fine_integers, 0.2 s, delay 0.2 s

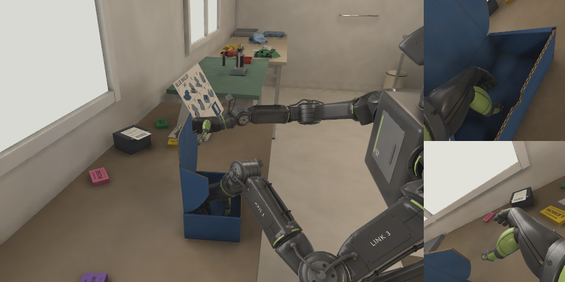R 689 -186 946, 41 83 -37, 91 -42 7, 85, tips 15 -3 124, 21 96 125, 4 97 125, -13 97 122, -27 94 107. L 544 62 817, 0 0 -100, -90 44 0, 44, tips 15 -17 124, 21 -75 125, 4 -76 125, -12 -78 122, -27 -79 109. Base. Camera 417 798 1435, 16 -88 -44, -98 -18 0
68890,-18643,94636,-18399,-12402,-13084,8484,1483,-311,12435,2061,9643,12503,373,9702,12490,-1279,9684,12173,-2666,9439,10715,54398,6205,81714,16545,-26672,-11,4387,1544,-1657,12414,2101,-7494,12498,440,-7593,12488,-1218,-7755,12173,-2733,-7929,10901,0,0,0

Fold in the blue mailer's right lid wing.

69013,-13497,94644,-17500,-12215,-12390,8469,1449,-373,12386,2057,9658,12501,377,9662,12458,-1275,9700,12171,-2742,9750,10563,54195,6387,80517,16482,-26572,-370,4923,1527,-1627,12424,2188,-8203,12699,447,-7995,12588,-1221,-7739,12170,-2813,-7957,10920,0,-2,0
